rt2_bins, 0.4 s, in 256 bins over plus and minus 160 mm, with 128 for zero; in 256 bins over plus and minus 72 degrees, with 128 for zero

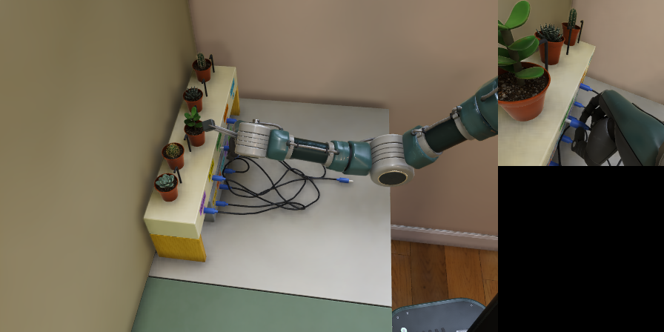R 616 -424 127, 34 -12 -93, -32 -95 0, 2, tips 18 34 106, 18 57 108, 7 45 63, -10 42 56, -22 42 51. Base. Camera 633 421 1134, -4 -61 -79, -99 14 -5

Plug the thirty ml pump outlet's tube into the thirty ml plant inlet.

0 131 127 129 128 128 128 255 128 128 128 128 127 128 128 128 128 128 128 128 128 128 128 128 128 128
